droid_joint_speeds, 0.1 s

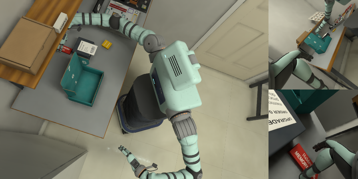R joints 43 62 -18 60 117 -80 -50, 581 -468 870, 17 -11 -98, 55 83 0, 79, tips 12 -6 104, 18 86 105, 4 85 106. L joints -13 55 27 128 131 -75 -30, 345 301 954, 26 -36 -89, -40 80 -44, 81, tips 13 11 103, 18 -89 104, 4 -89 106. Torso joints 226. Base. Camera 466 206 1961, -25 -24 -94, -95 25 19

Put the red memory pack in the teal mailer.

[-0.02, -0.13, -0.02, -0.11, -0.13, 0.14, -0.11, 0.12, 0.000, 0.025, 0.000, 0.000, -0.020, 0.000, 0.000, -0.021, 0.000, 0.00, 0.00, 0.00, 0.00, 0.00, 0.00, 0.00, 0.00, 0.000, 0.000, 0.000, 0.000, 0.000, 0.000, 0.000, 0.000, 0.000, 0.000, 0.000, 0.000, 0.00]
